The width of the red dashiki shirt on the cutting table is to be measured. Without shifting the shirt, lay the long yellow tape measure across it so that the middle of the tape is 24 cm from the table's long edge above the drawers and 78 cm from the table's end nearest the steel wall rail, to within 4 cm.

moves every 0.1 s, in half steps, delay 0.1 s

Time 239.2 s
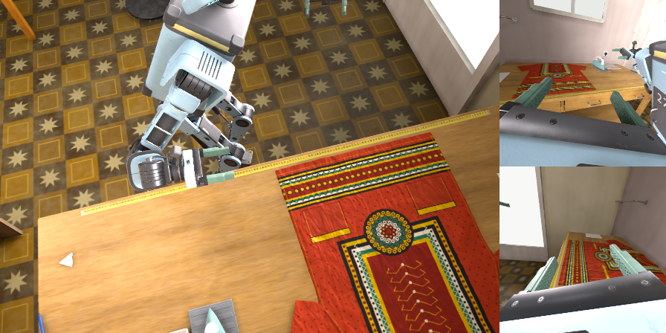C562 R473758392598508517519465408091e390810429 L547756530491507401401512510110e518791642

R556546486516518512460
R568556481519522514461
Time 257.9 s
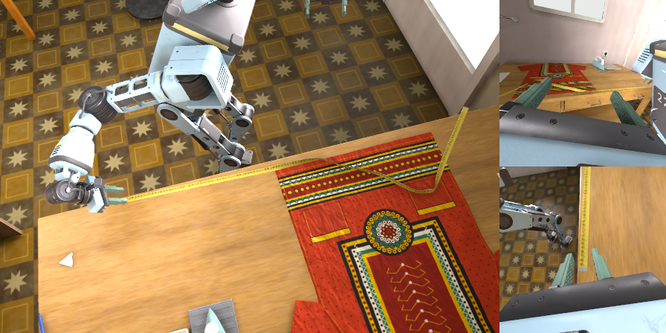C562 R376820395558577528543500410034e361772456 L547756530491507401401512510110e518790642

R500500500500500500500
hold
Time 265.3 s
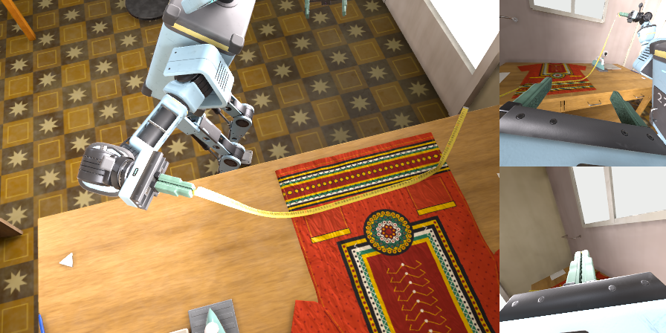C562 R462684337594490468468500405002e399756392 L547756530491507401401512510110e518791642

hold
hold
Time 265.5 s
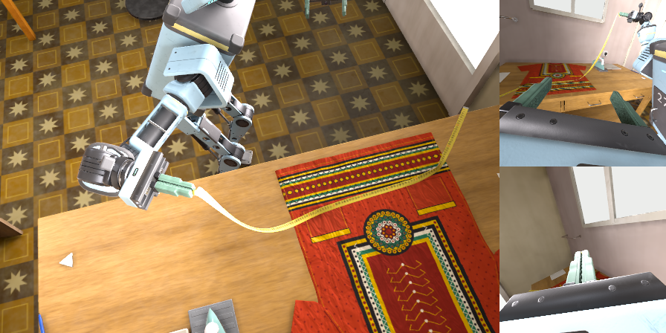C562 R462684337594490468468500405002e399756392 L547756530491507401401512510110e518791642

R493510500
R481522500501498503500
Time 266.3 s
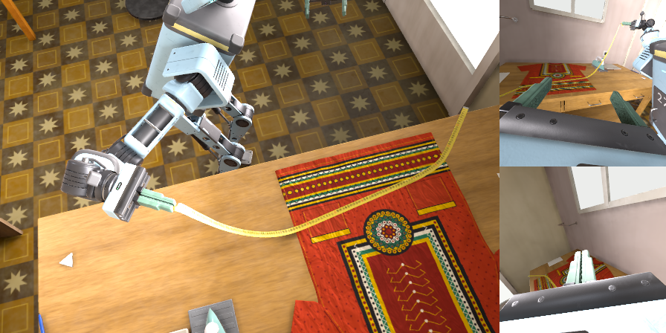C562 R448702335595502469469499405002e390763398 L547756530491507401401512510110e518791642

R428592490508506521500
R429594489508508521500
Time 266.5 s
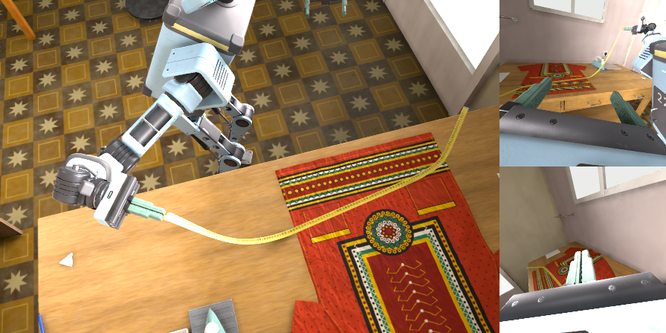C562 R440712334594510468468500405002e387766401 L547756530491507401401512510110e518791642

R431594490508510521500
R429594489510510522500
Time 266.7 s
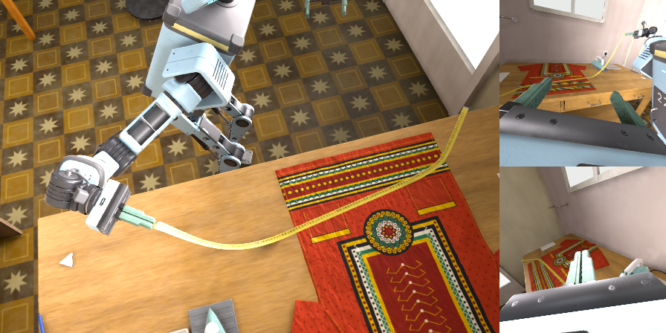C562 R432722333592518466465500406002e383768405 L547756530491507401401512510110e518791642

R429594489510510522500
R432594488510512522500
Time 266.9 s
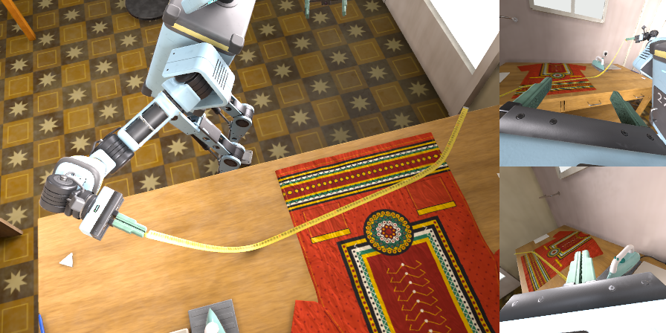C562 R424733331589527463462500408002e380770409 L547756530491507401401512510110e518791642

R433596486511512521500
R433596486511512521500e487514525
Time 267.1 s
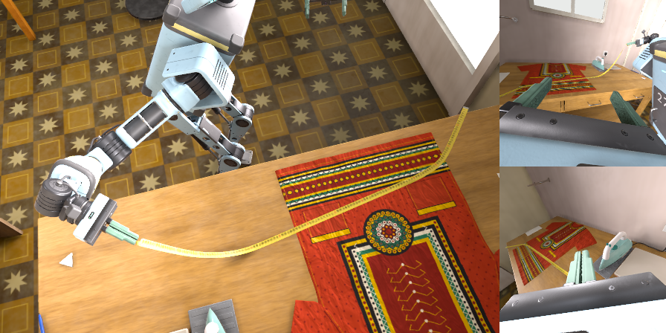C562 R417743330585535461458500409002e377771413 L547756530491507401401512510110e518791642

R433596486512514522500e489512521
R435598487512514522500
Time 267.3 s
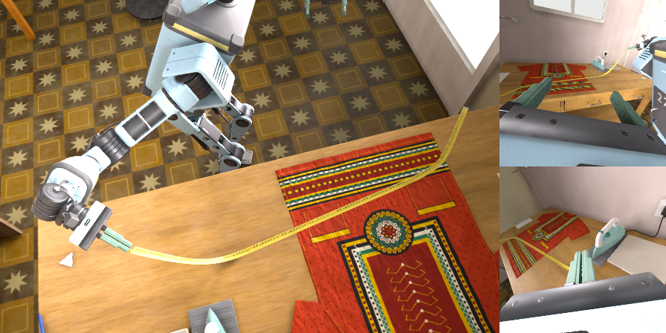C562 R410754328580543459454500411002e376772416 L547756530491507401401512510110e518790642

R435596487511512521500
R435596487512512519500
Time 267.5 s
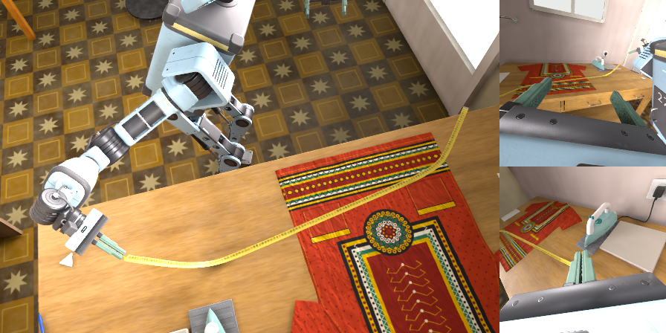C562 R402765327574551457449500414002e375774418 L547756530491507401401512510110e518790642

R439598488511514516500
R442600487510514514500
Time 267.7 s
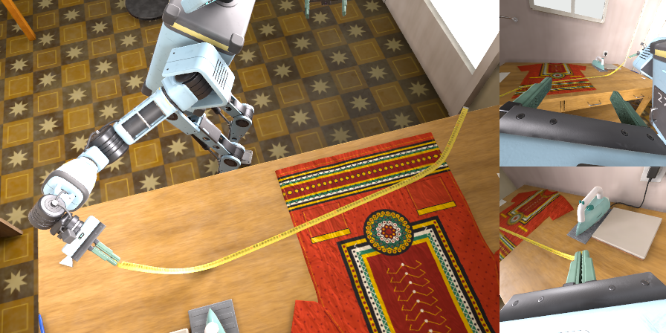C562 R395775326568558456446500416002e374774419 L547756530491507401401512510110e518790642

R444600488509514513500e506522499
R445602487509514513500
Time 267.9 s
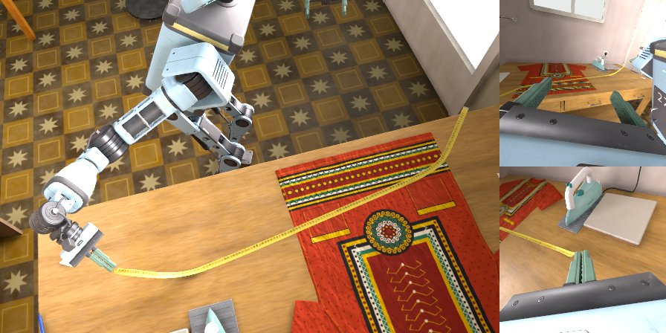C562 R389786324563563455442501419002e374775420 L547756530491507401401512510110e518790642

R447600486508514510500
R450596490508514510500
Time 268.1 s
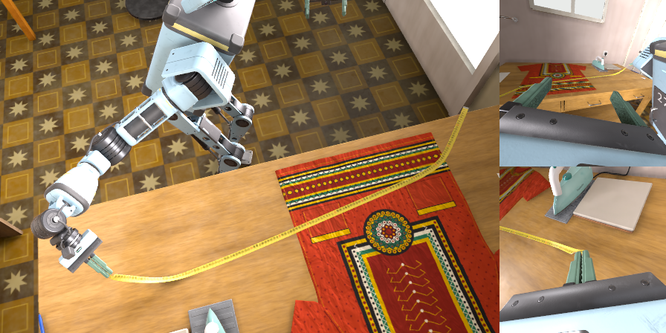C562 R383798323558568454438500422002e375778420 L547756530491507401401512510110e518790642

R458588492506512509500
R467578493503510507500
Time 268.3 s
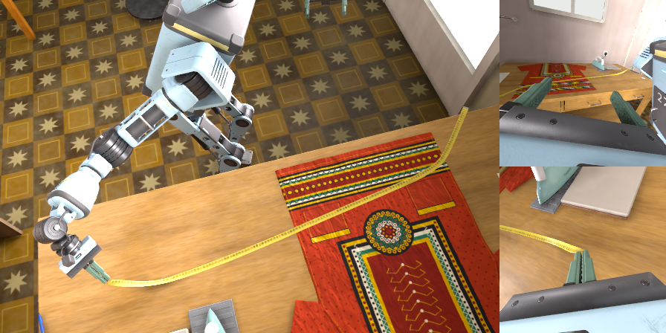C562 R378806322554570454435501424002e376779419 L547756530491507401401512510110e518790642

R475564494502510504500
R483548494503508502500
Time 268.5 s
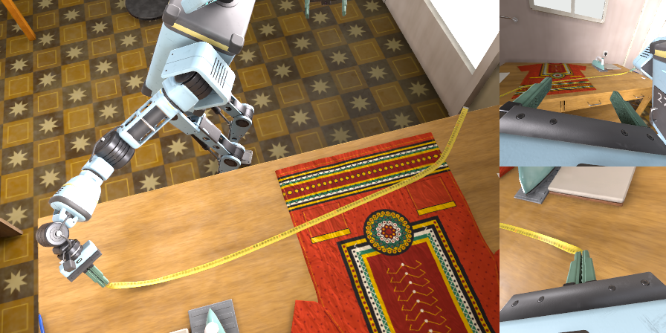C562 R373817321550573453431500428002e377781418 L547756530491507401401512510110e518790642

R489532495
R494518499499502502500
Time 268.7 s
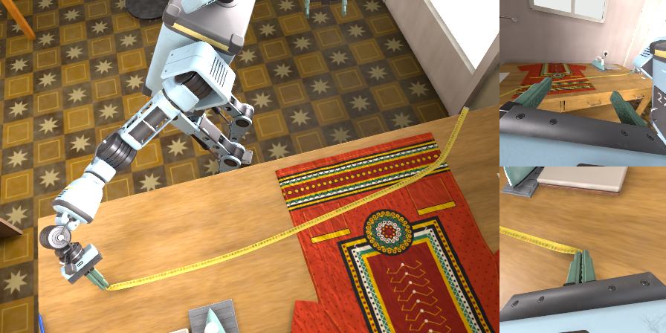C562 R371823320548574452429500430002e378782417 L547756530491507401401512510110e518790642

R497508501499502502500
hold
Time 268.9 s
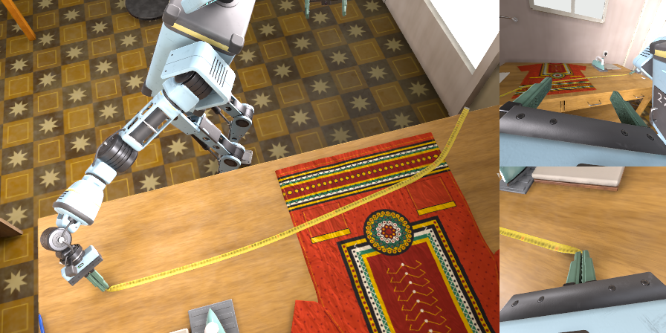C562 R371825320547574452428500430002e379782416 L547756530491507401401512510110e518790642

hold
R500500500500502500538
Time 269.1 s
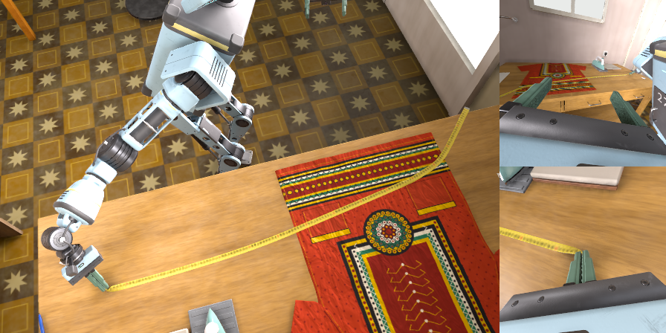C562 R371825320546574451428499430002e379782417 L547756530491507401401512510110e518790642

hold
hold
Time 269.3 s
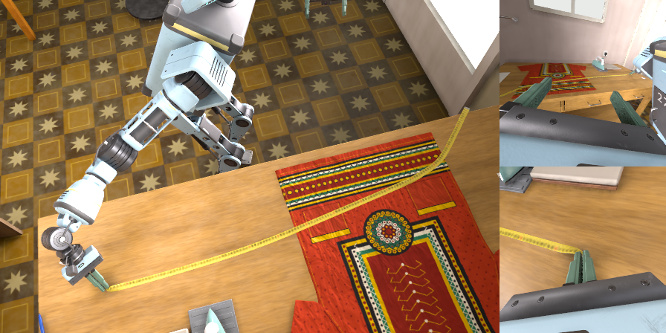C562 R371825320546574451428499431003e379782417 L547756530491507401401512510110e518790642

hold
hold
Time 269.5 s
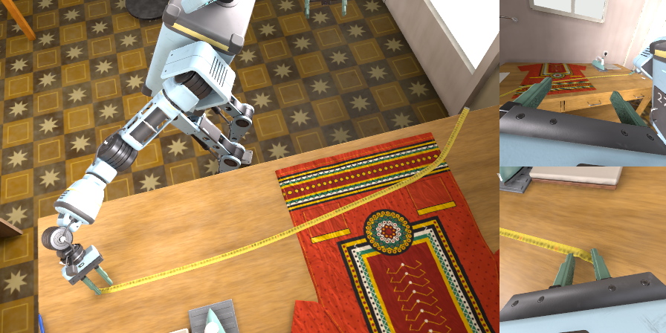C562 R371826320546574451427499431038e378783417 L547756530491507401401512510110e518790642

hold
R500498500
R497486501
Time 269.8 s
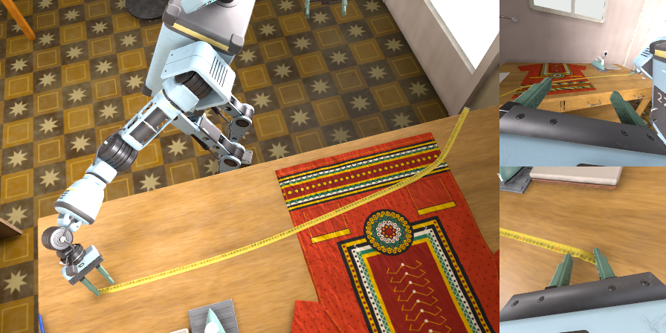C562 R371825320546574451428499431040e379783417 L547756530491507401401512510110e518790642

R496470502501500498530e497492498
R494446506
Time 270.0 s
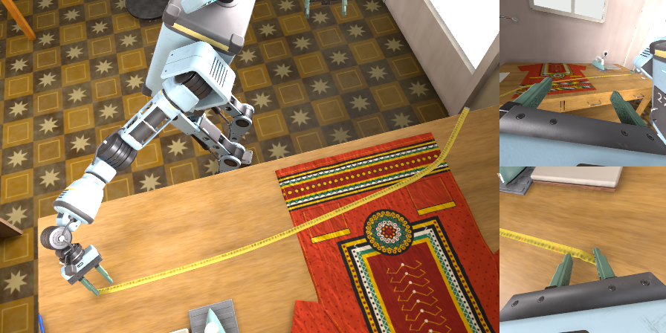C562 R370823320546574451428500431040e378782417 L547756530491507401401512510110e518790642

R491426511
R489416521497500498500
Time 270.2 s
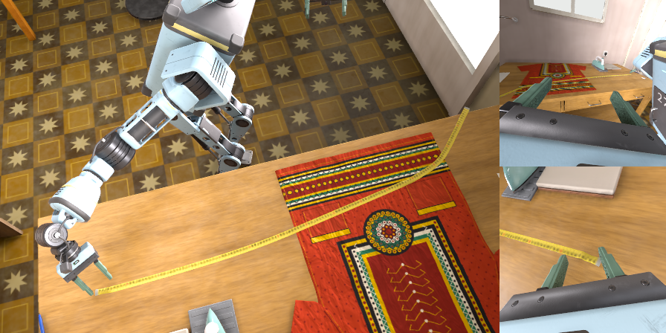C562 R369817321546574451428500431065e377780418 L547756530491507401401512510110e518790642

R491416532494500494500
R491428532494500494500e478492536
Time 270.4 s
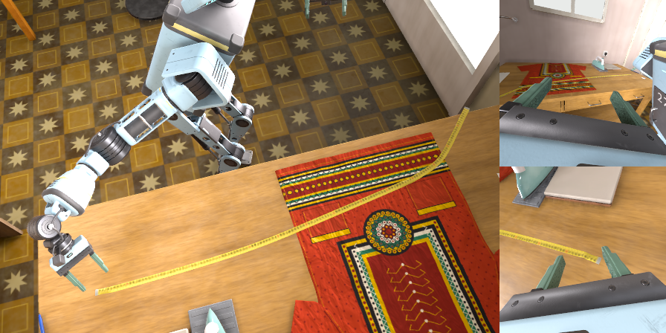C562 R368807324547573450427500431070e374777421 L547756530491507401401512510110e518790642

R492442528496500495500e486496526
R496462518498500496500
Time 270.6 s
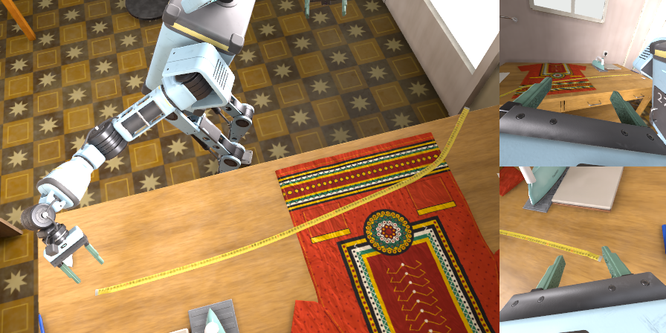C562 R367800327549571449427500431070e371776425 L547756530491507401401512510110e518790642

R498476511
R500488504498498499500
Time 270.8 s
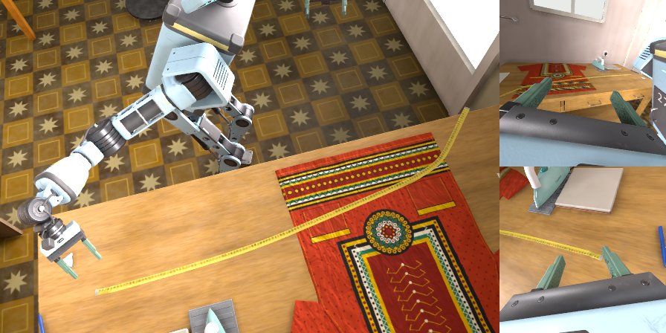C562 R367796329549570448427501432070e370776427 L547756530491507401401512510110e518790642

hold
hold
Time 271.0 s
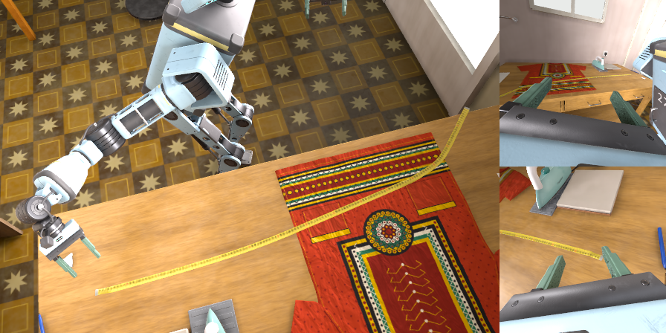C562 R367795329550569448428500431070e370775427 L547756530491507401401512510110e518790642

hold
hold
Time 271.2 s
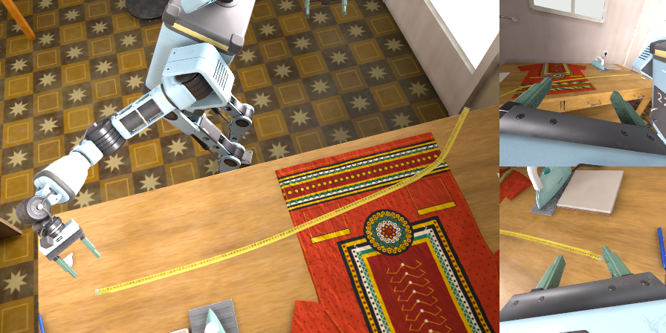C562 R367795329550569448428500431070e370775427 L547756530491507401401512510110e518790642

hold
hold
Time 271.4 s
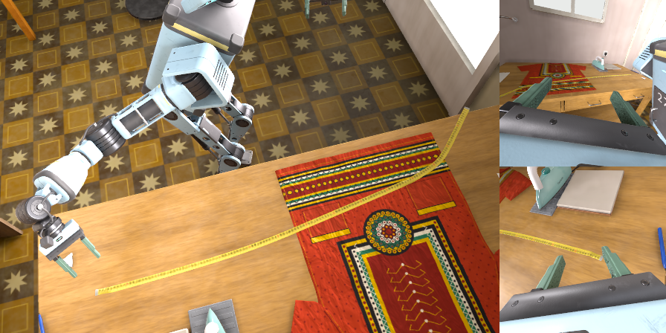C562 R367795329550569448428500431070e370775427 L547756530491507401401512510110e518790642

hold
hold
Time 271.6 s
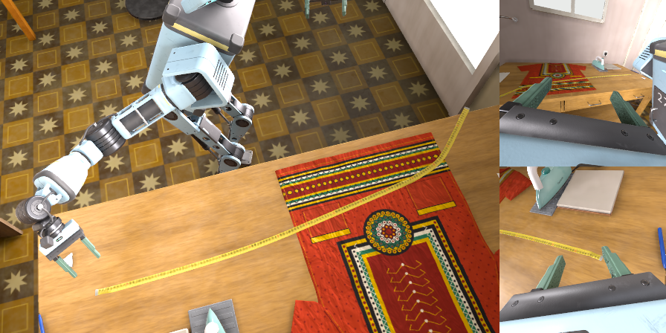C562 R367795329550569448428500431070e370775427 L547756530491507401401512510110e518790642

hold
hold
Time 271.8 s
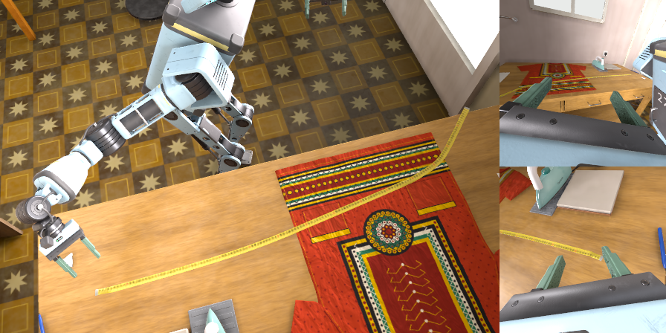C562 R367795329550569448428500431070e370775427 L547756530491507401401512510110e518790642

done
